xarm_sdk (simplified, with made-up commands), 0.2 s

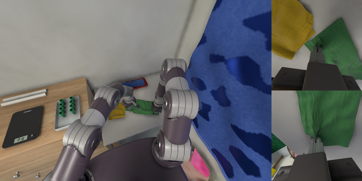R 351 -319 23, -1 0 -100, 92 -38 -1, 2. L 454 -138 23, 2 -2 -100, 26 -97 3, 2. Base. Head -20 52. Camera 13 -28 829, 58 -21 -79, -34 -94 0
right.set_servo_cartesian([350.9, -319.1, 23.5, -179.6, -0.1, 67.4])
right.set_gripper_position(19)
left.set_servo_cartesian([453.7, -137.8, 23.2, 178.3, -0.9, 14.9])
left.set_gripper_position(18)
base.move(0.0, 0.0, 0.0)
head.move(-20.0, 52.0)

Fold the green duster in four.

right.set_servo_cartesian([350.8, -319.5, 17.8, -179.5, -0.1, 67.4])
right.set_gripper_position(155)
left.set_servo_cartesian([455.2, -137.9, 17.5, 179.3, -0.2, 14.9])
left.set_gripper_position(154)
